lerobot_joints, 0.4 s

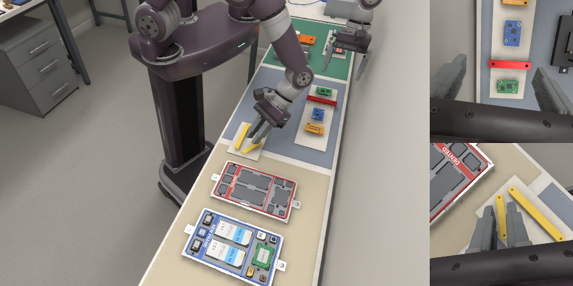R joints -27 29 55 63 151 -60 148, 397 -124 909, -14 -55 -82, -98 19 5, 18. L joints 13 32 2 112 26 35 73, 457 220 1012, 9 -24 -97, -95 -31 -2, 94. Torso joints 762. Camera 756 -625 1550, -49 46 -74, 69 73 0
{"right_j1.pos": -27.0, "right_j2.pos": 29.2, "right_j3.pos": 55.3, "right_j4.pos": 63.3, "right_j5.pos": 150.7, "right_j6.pos": -60.3, "right_j7.pos": 148.1, "right_grip.pos": 19, "left_j1.pos": 12.6, "left_j2.pos": 31.9, "left_j3.pos": 2.0, "left_j4.pos": 111.7, "left_j5.pos": 26.2, "left_j6.pos": 34.9, "left_j7.pos": 73.3, "left_grip.pos": 100, "t1.pos": 762.3}

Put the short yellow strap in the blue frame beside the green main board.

{"right_j1.pos": -26.1, "right_j2.pos": 30.6, "right_j3.pos": 55.8, "right_j4.pos": 62.7, "right_j5.pos": 150.0, "right_j6.pos": -59.0, "right_j7.pos": 148.2, "right_grip.pos": 22, "left_j1.pos": 12.6, "left_j2.pos": 31.9, "left_j3.pos": 2.0, "left_j4.pos": 111.7, "left_j5.pos": 26.2, "left_j6.pos": 34.9, "left_j7.pos": 73.4, "left_grip.pos": 100, "t1.pos": 762.3}
